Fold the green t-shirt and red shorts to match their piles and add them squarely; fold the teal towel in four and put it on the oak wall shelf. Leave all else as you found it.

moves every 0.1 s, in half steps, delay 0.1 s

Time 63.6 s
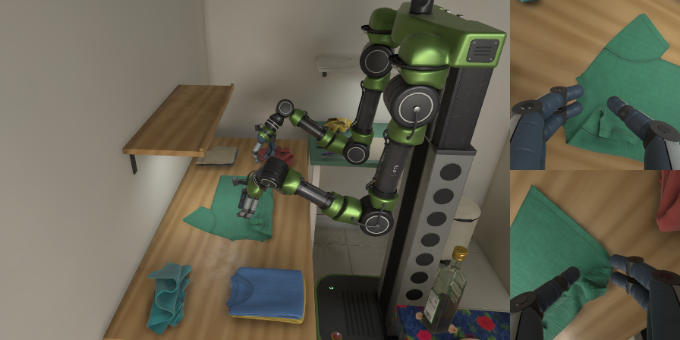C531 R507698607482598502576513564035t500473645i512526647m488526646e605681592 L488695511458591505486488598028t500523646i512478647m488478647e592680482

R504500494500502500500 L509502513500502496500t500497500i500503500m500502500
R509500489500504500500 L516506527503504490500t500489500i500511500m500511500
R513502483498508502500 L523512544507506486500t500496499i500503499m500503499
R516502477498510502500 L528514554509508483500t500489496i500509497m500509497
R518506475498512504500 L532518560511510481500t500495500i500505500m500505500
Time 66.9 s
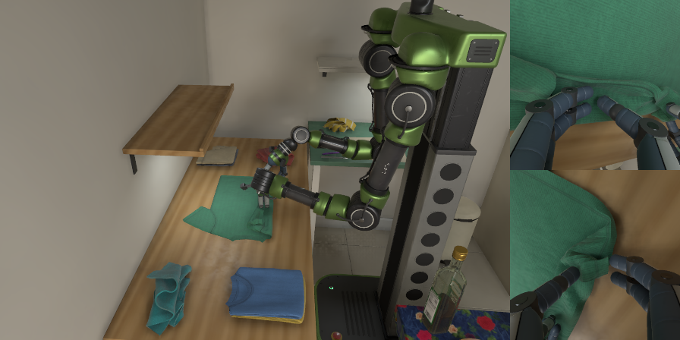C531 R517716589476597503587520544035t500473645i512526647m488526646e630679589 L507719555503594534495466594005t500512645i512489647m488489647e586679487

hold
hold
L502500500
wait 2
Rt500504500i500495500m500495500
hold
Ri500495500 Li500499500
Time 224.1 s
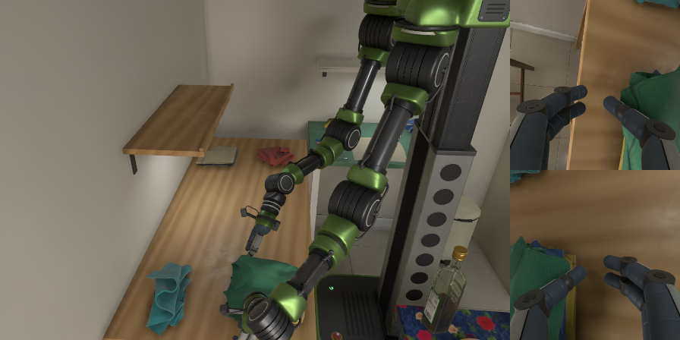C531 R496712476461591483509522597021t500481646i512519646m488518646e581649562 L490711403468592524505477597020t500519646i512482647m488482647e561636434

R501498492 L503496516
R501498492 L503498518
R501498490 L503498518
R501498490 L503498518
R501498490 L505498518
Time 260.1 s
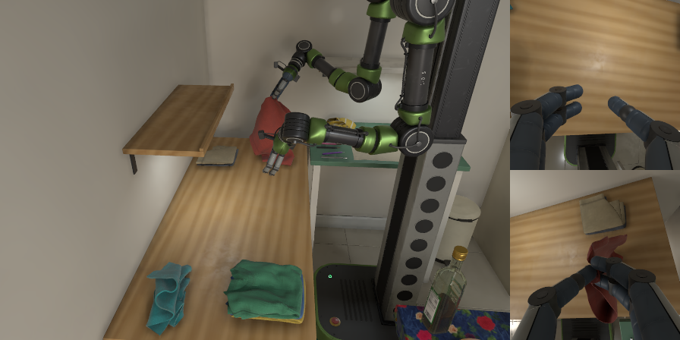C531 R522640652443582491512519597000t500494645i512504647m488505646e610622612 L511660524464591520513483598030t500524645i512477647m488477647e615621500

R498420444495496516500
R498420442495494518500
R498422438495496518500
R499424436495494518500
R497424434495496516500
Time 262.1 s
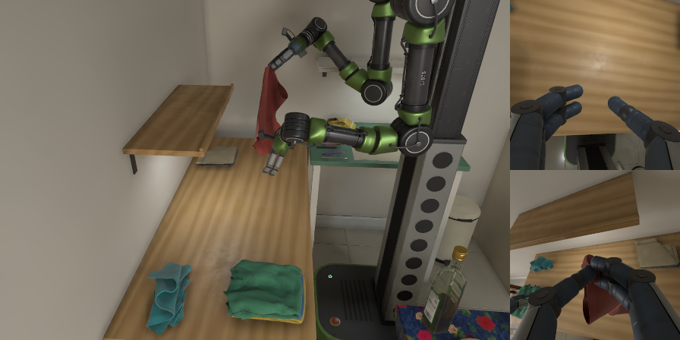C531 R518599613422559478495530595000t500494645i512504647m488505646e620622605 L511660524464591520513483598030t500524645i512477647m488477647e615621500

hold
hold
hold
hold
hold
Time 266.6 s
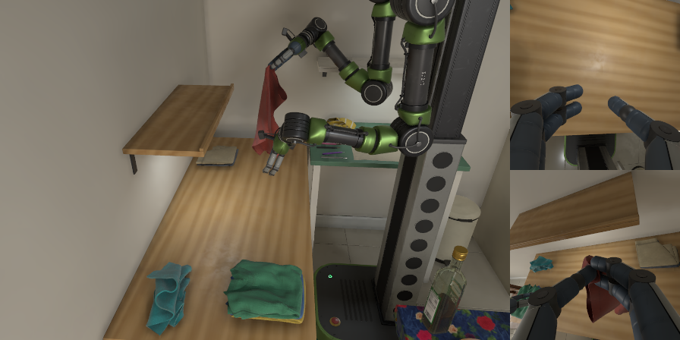C531 R518599613422559478495530595000t500494645i512504647m488505646e620622605 L511660524464591520513483598030t500524645i512477647m488477647e615621500

hold
hold
hold
hold
hold
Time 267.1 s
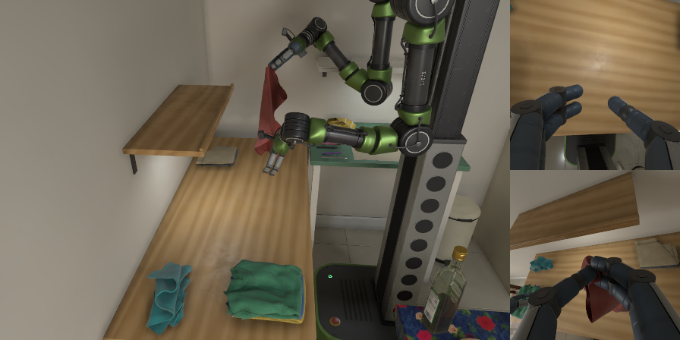C531 R518599613422559478495530595000t500494645i512504647m488505646e620622605 L511660524464591520513483598030t500524645i512477647m488477647e615621500

hold
hold
hold
hold
hold
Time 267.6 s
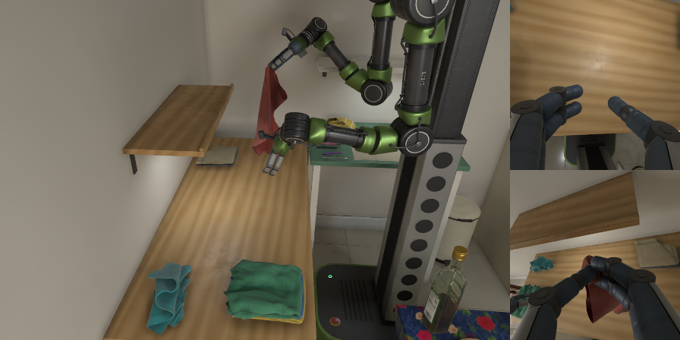C531 R518599613422559478495530595000t500494645i512504647m488505646e620622605 L511660524464591520513483598030t500524645i512477647m488477647e615621500

hold
hold
hold
hold
hold
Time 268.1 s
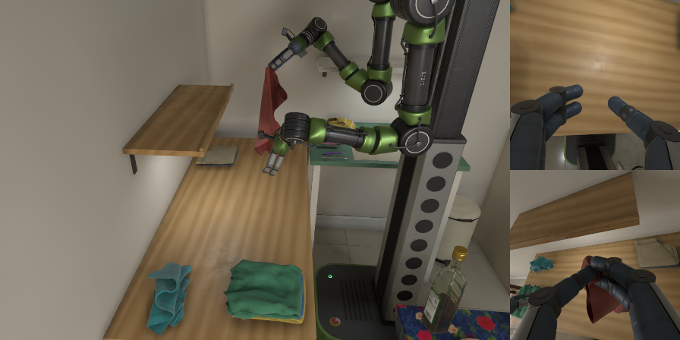C531 R518599613422559478495530595000t500494645i512504647m488505646e620622605 L511660524464591520513483598030t500524645i512477647m488477647e615621500

hold
hold
hold
hold
hold
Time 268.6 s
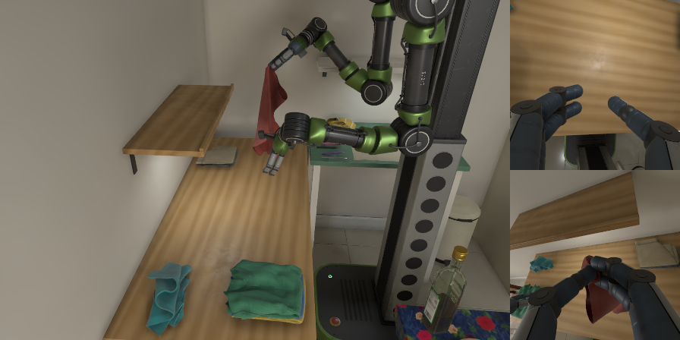C531 R518599613422559478495530595000t500494645i512504647m488505646e620622605 L511660524464591520513483598030t500524645i512477647m488477647e615621500

hold
hold
hold
hold
hold
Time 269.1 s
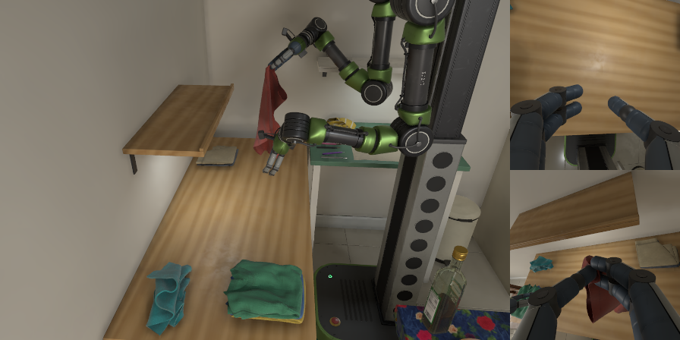C531 R518599613422559478495530595000t500494645i512504647m488505646e620622605 L511660524464591520513483598030t500524645i512477647m488477647e615621500

hold
hold
hold
hold
hold
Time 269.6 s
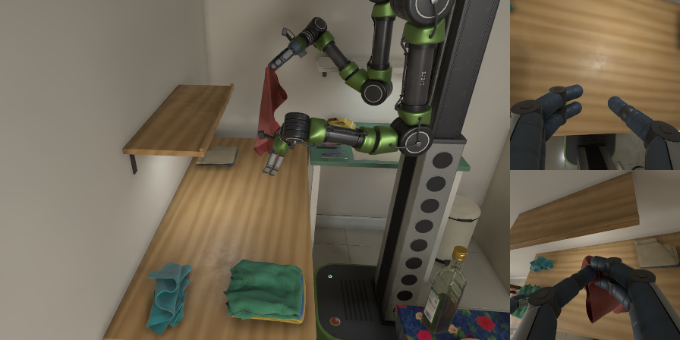C531 R518599613422559478495530595000t500494645i512504647m488505646e620622605 L511660524464591520513483598030t500524645i512477647m488477647e615621500

hold
hold
hold
hold
hold
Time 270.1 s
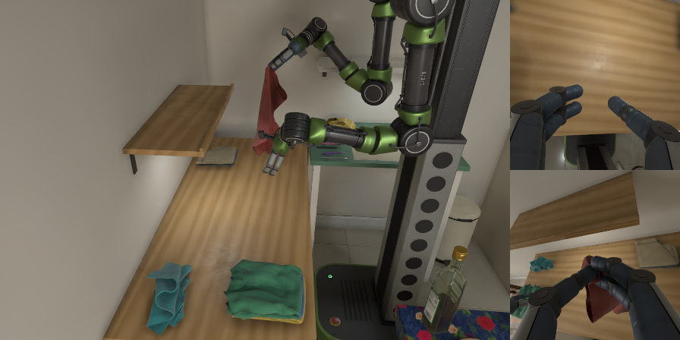C531 R518599613422559478495530595000t500494645i512504647m488505646e620622605 L511660524464591520513483598030t500524645i512477647m488477647e615621500

hold
hold
hold
hold
hold
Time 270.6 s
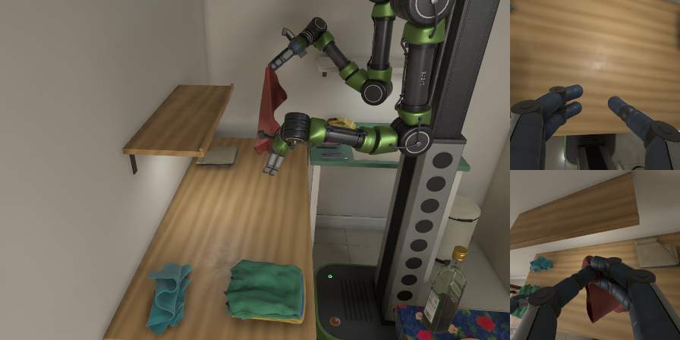C531 R518599613422559478495530595000t500494645i512504647m488505646e620622605 L511660524464591520513483598030t500524645i512477647m488477647e615621500

hold
hold
hold
hold
hold
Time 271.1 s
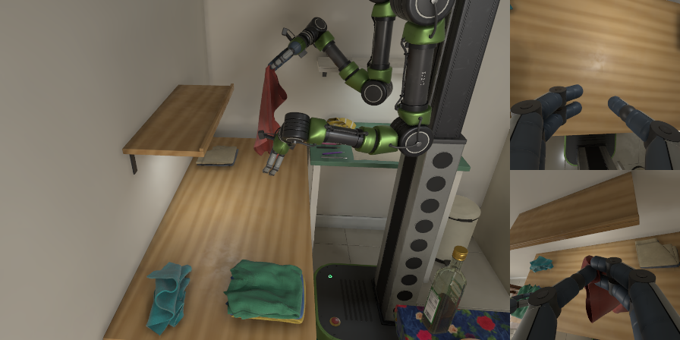C531 R518599613422559478495530595000t500494645i512504647m488505646e620622605 L511660524464591520513483598030t500524645i512477647m488477647e615621500

hold
hold
hold
hold
hold
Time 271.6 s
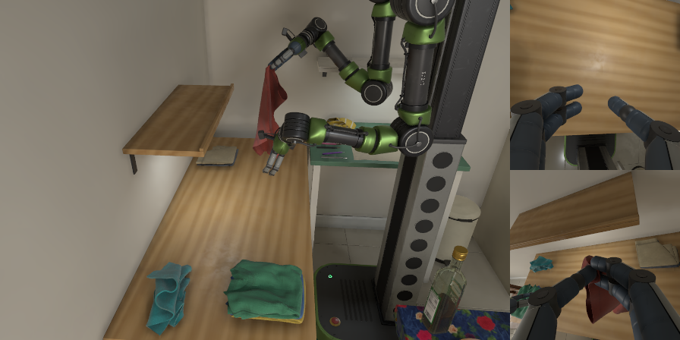C531 R518599613422559478495530595000t500494645i512504647m488505646e620622605 L511660524464591520513483598030t500524645i512477647m488477647e615621500

hold
hold
hold
hold
hold
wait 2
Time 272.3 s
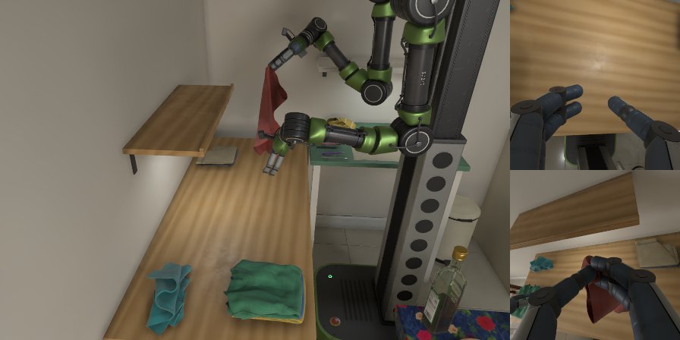C531 R518599613422559478495530595000t500494645i512504647m488505646e620622605 L511660524464591520513483598030t500524645i512477647m488477647e615621500

hold
hold
hold
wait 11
L506502506504504506500t500508500i500492500m500492500
L509504515505510512500t500510500i500490500m500490500
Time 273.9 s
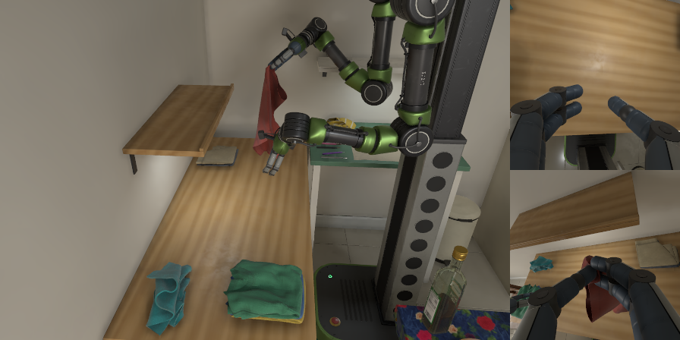C531 R518599613422559478495530595000t500494645i512504647m488505646e620622605 L511660524464591520513483598031t500525645i512477647m488477647e615621500

L514506527511516519500i500491500
L518508533512520525500
L521510540516522527500
L519510539516522529500
L521510542516524529500
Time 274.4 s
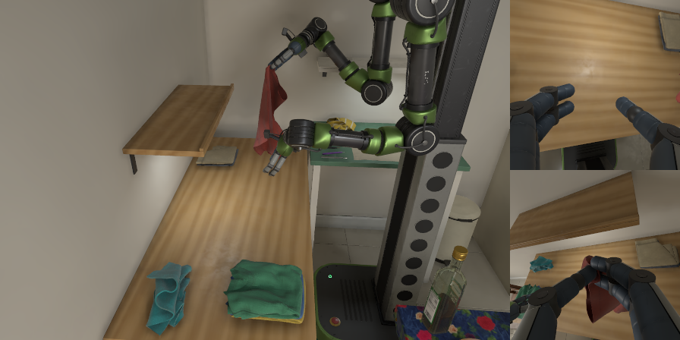C531 R518599613422559478495530595000t500494645i512504647m488505646e620622605 L514661530455583532527479594050t500534646i512467647m488467647e621620501

L519510539516524529500
L519512539516524529500
L517512539516522529500
L517510541516522529500
L519510541516524529500
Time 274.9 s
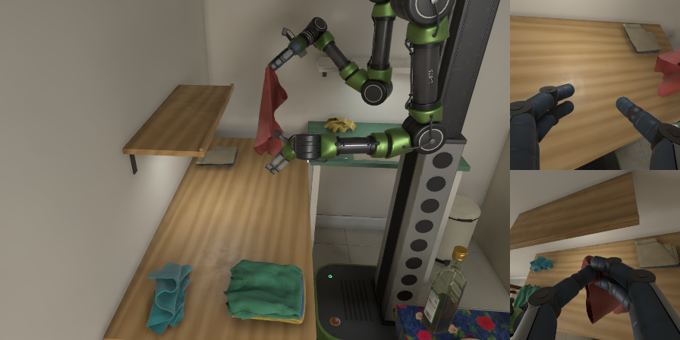C531 R518599613422559478495530595000t500494645i512504647m488505646e620622605 L517663539446568549547476585050t500534646i512467647m488467647e625619501

L519510541516524529500
L519512539516524529500
L517512539516524529500
L517512539516524529500
L517512541516524529500
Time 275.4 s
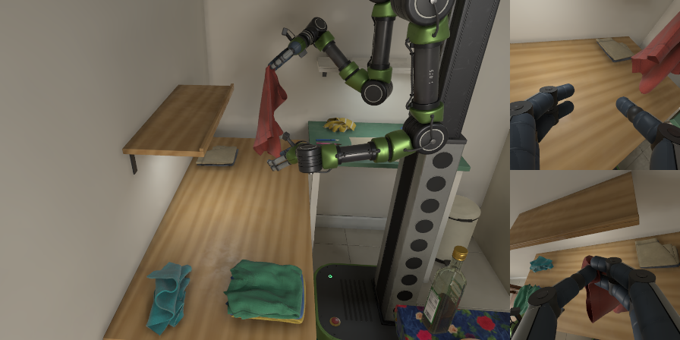C531 R518599613422559478495530595000t500494645i512504647m488505646e620622605 L521666548443550565565479573050t500534646i512467647m488467647e624620500

L517510541516522529500
L517510541516524529500
L517512539516524529500
L515512541516524529500
L517512541516524529500
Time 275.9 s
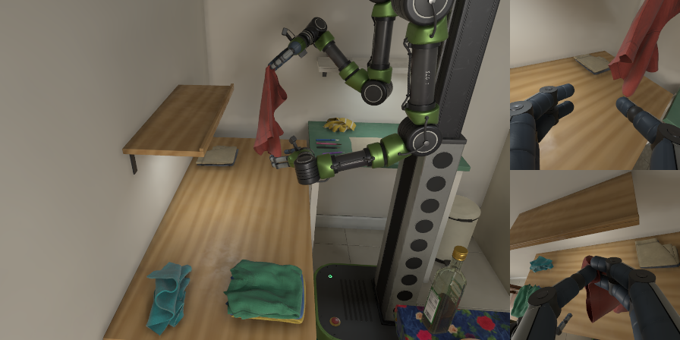C531 R518599613422559478495530595000t500494645i512504647m488505646e620622605 L524668557447530579580487559050t500534646i512467647m488467647e618621499

L515510541516522529500
L515510539514522527500
L514508533512520523500
L512506525509516519500
L507502515
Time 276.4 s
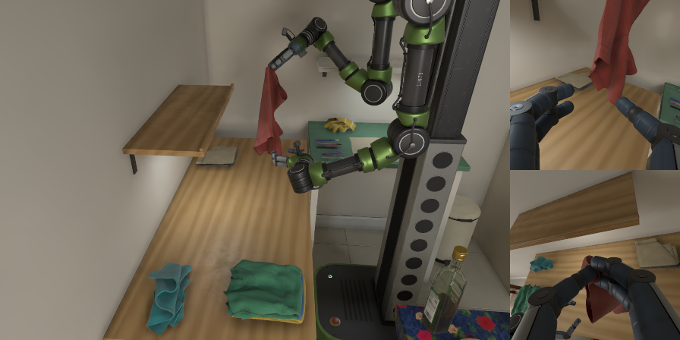C531 R518599613422559478495530595000t500494645i512504647m488505646e620622605 L527669565456511589589498545050t500534646i512467647m488467647e610622499

L506502506
hold
L502500500502500500500
L502498500
hold
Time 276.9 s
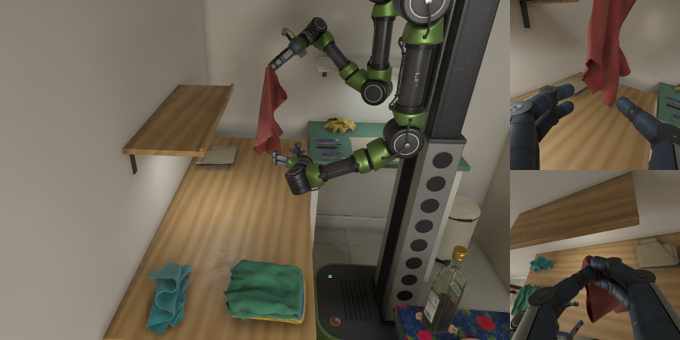C531 R518599613422559478495530595000t500494645i512504647m488505646e620622605 L527670566458508590591500542050t500534646i512467647m488467647e609622499

hold
hold
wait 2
L495494510
L486490521
L475482536
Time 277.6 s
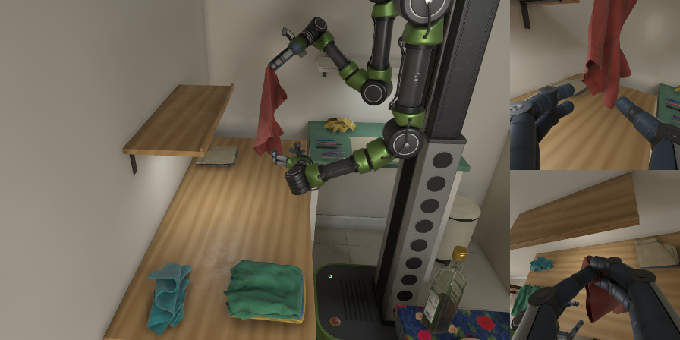C531 R518599613422559478495530595000t500494645i512504647m488505646e620622605 L526669568458508590591500542050t500534646i512467647m488467647e608622499

L471478544
L466474550
L464472552
L471478544
L478482532
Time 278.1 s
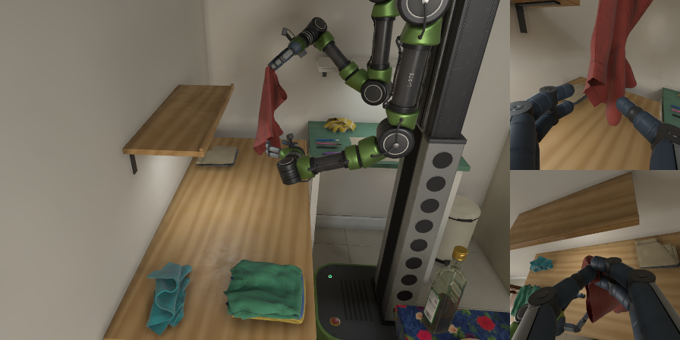C531 R518599613422559478495530595000t500494645i512504647m488505646e620622605 L519664578458508590591500542050t500534646i512467647m488467647e602622500

L489490519
hold
hold
L502498498
hold
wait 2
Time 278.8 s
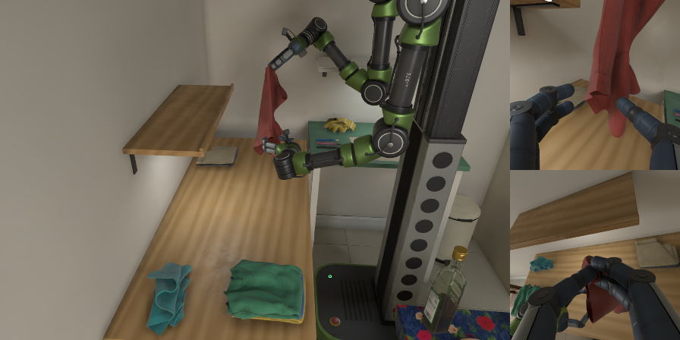C531 R518599613422559478495530595000t500494645i512504647m488505646e620622605 L518663580458508590591500542050t500534646i512467647m488467647e600622500

L500498504498502500500
L499498510
L497496518
L494494522
L494494524
L494494524
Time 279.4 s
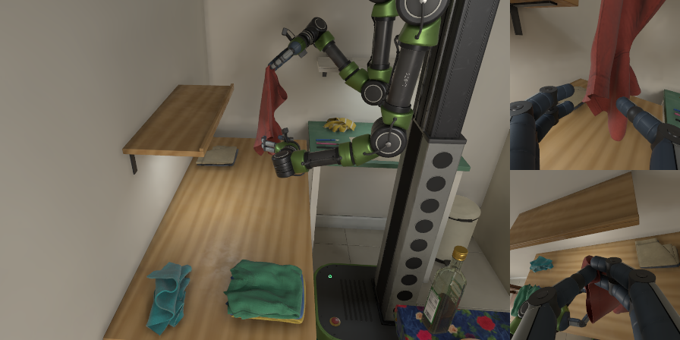C531 R518599613422559478495530595000t500494645i512504647m488505646e620622605 L516663583459509591591500541050t500534646i512467647m488467647e598622501

L494494524
L492494524
L492494526
L492494524
L495494520
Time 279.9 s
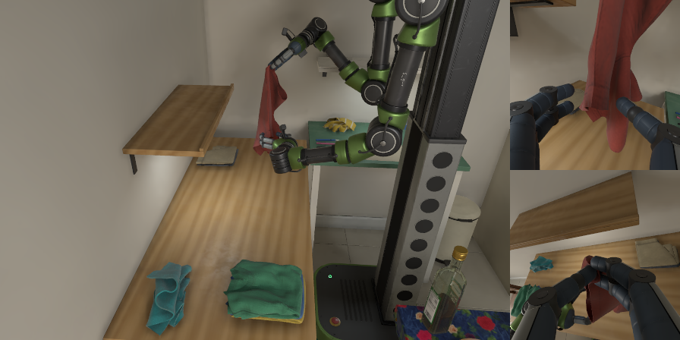C531 R518599613422559478495530595000t500494645i512504647m488505646e620622605 L515662588459509591591500541050t500534646i512467647m488467647e595622502

L497496516
L499496508
hold
hold
hold
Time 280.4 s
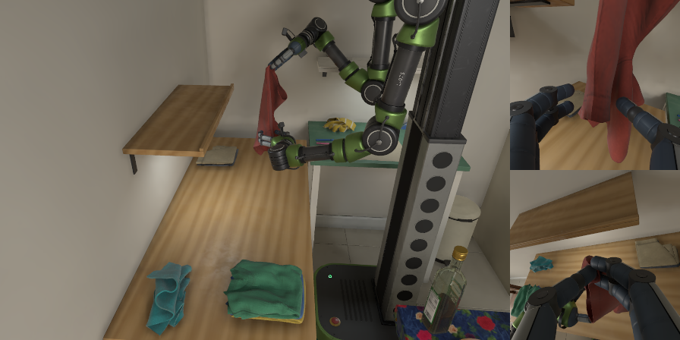C531 R518599613422559478495530595000t500494645i512504647m488505646e620622605 L514661591459509591591500541050t500534646i512467647m488467647e594622503

Lt500496500i500504500m500505500
Lt500495500i500505500m500506500
Lt500495500i500505500
Lt500495500i500505500m500506500
Lt500495500i500505500m500506500
Lt500495500i500505500m500506500
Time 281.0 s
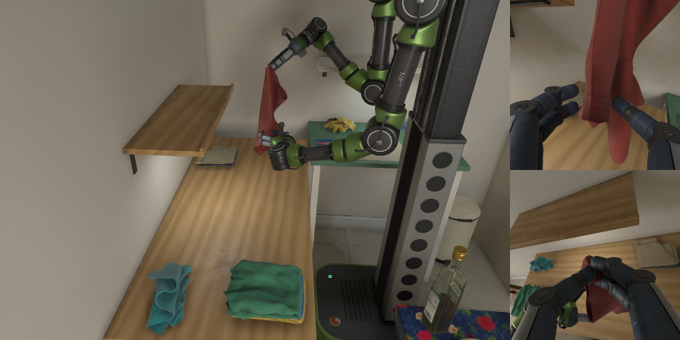C531 R518599613422559478495530595000t500494645i512504647m488505646e620622605 L514661591459509591591500541036t500527646i512474647m488475647e594622503

Lt500495500i500505500m500506500
Lt500495500i500505500m500506500
Lt500495500i500505500m500506500
Lt500495500i500505500m500506500
Lt500495500i500505500m500506500
